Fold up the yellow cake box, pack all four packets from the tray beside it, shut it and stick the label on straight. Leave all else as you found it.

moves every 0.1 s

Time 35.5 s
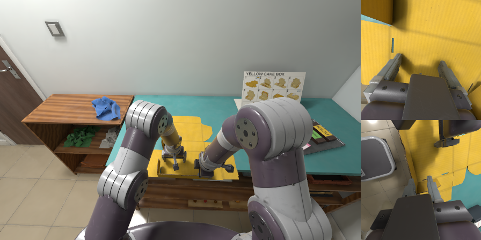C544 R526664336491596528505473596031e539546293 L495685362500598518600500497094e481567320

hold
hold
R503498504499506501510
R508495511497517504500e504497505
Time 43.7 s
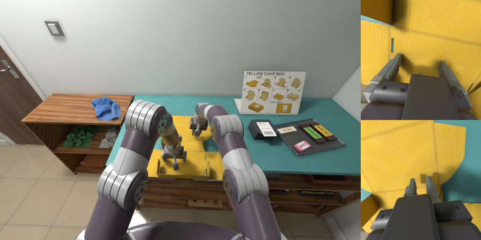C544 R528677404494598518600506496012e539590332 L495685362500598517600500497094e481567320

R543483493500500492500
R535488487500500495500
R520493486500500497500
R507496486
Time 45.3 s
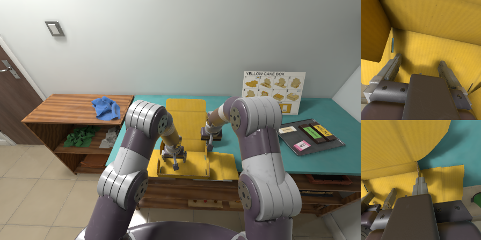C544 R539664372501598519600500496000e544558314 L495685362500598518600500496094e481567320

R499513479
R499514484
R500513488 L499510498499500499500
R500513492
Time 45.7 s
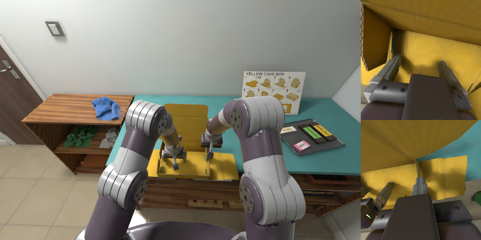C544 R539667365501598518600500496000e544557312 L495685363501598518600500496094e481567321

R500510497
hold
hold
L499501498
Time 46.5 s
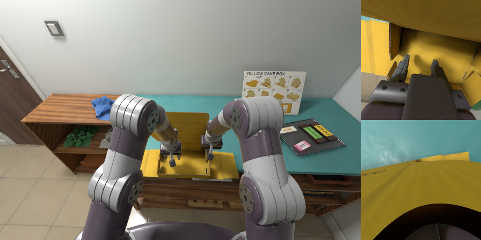C544 R538669364501598518600500496000e543557311 L491671359504598519600497496056e477558313

L468463490510501495487
L462474489515501496500
L462486489517500498494
L474512495516500499500
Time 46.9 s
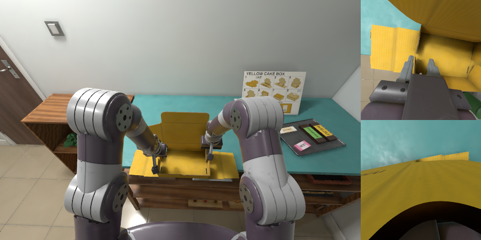C544 R539669364501598518600500496000e544557311 L477663356509591540600493494037e466547302

L488536503512500499490
L497546508
L501542510502500500495
L502529511
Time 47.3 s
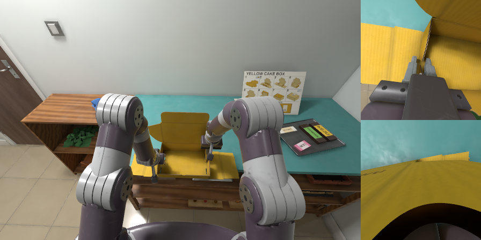C544 R538669364501598518600500496000e544557311 L475681359510588547599493493022e467560317

L501516511501500501500
L500509508
L500510503500500500478
hold
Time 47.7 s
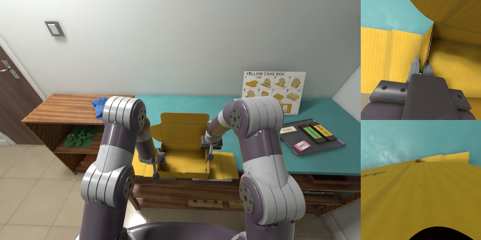C544 R538669364501598518600500496000e543557312 L476683363509588546600494494011e467564321

L500507498501500500500
hold
L500506498
L500506498503499502500
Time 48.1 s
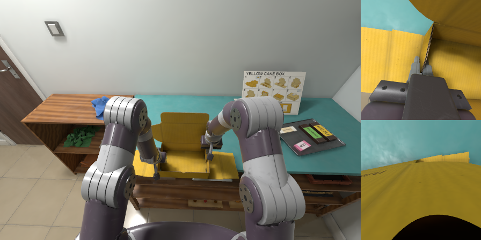C544 R538669364501598518600500496000e543557311 L476684363507589545600495495009e468564321

L500506498504498504500
L500506498503498503500
hold
hold
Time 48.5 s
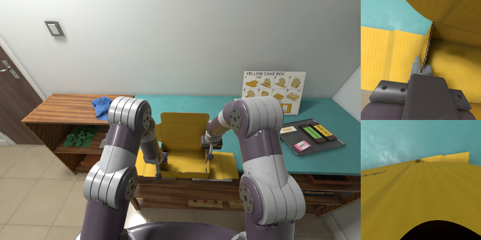C544 R538669364501598518600500496000e543557311 L476684363502589546600500497007e471564321

hold
R500496500
R503489498500500502500
R513486491501500510500
R525487481502500518500
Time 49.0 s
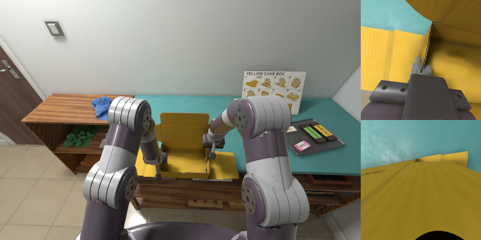C544 R541665362495598518600506496000e547554308 L476683363502588548600499497007e471564320

R535489476503500523500
R542493471503500524500
R545502467503501521500
R545517464502501513500e543514490 Le501506505
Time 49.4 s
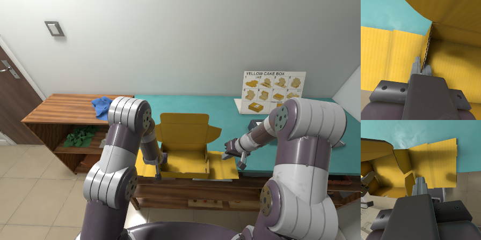C544 R557663351464590522592538496000e566552302 L476683363502588548600500497007e471565321

R537524468
R519515481
hold
R499500499
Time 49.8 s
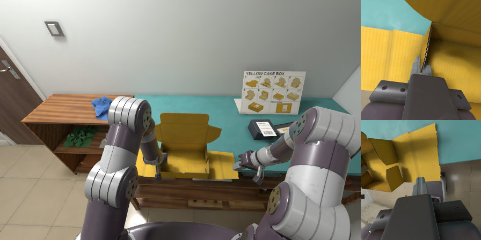C544 R567669342460588523591542496000e574557300 L476683363502588548600500497007e470565321

hold
R506505498
R521516493500499500500
R534526489
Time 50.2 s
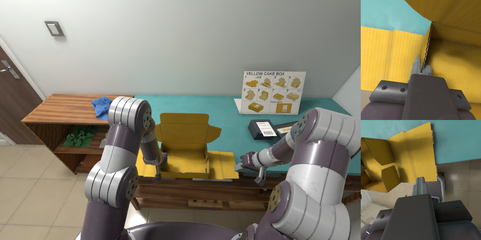C544 R571672341460589523591542497000e578559301 L476683363502588548600499497007e471564321

R538531488
R529533491
R509534498
R492534504
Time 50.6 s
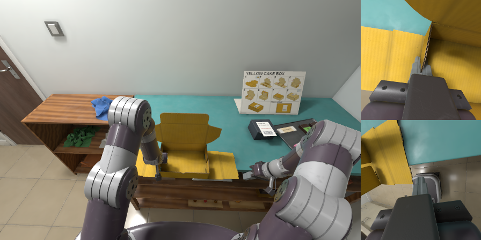C544 R582686338459588522590543497000e589571304 L475683363502588548600500497007e470564321

R484532507
R483527506
R486514504
R490499501
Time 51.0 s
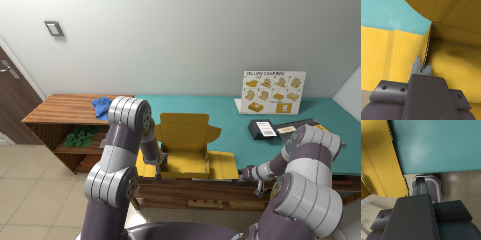C544 R576697341459589522591542497000e587580310 L476683363502588548600500497007e470564320

R493483500
R494472500
R493464502
R489459504
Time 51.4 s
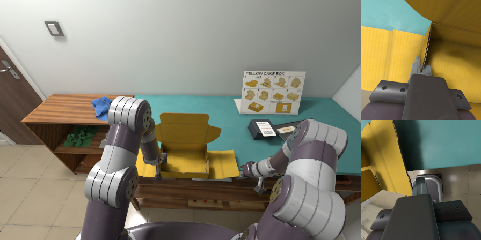C544 R574687341460589523591542497000e583571307 L475683363502588548600500497007e470565321

R486455506
R484453507500499500515
R481455509
R478457510499500501528
